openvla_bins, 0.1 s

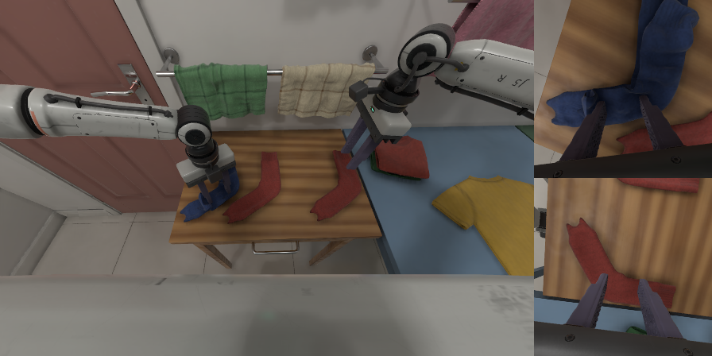R 230 -58 497, -8 56 83, -3 -83 56, 47. L -151 49 555, -4 58 82, 82 -45 36, 52. Base. Head 0 56. Camera 1328, 0 -56 -83

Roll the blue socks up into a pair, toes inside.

128 128 128 128 128 128 93 128 129 129 128 128 128 103 128 128 128 128 128
